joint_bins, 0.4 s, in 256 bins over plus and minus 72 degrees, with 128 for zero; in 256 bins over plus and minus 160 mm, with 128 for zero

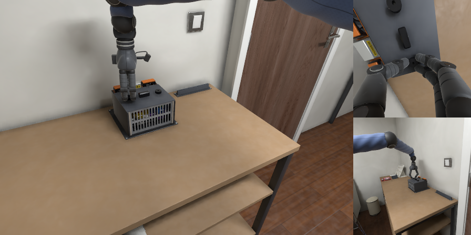R joints 99 6 -110 57 -79 21 -18, 955 9 944, -5 3 -100, -93 36 5, 14, tips 0 -19 176, 15 17 177, -15 18 177. Torso joints 687. Base. Camera 187 274 1388, 70 -44 -56, -51 -86 4

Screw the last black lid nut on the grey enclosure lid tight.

123 133 141 132 124 116 201 0 128 129 128 128 128 128 128 128 128 128 128 128 128
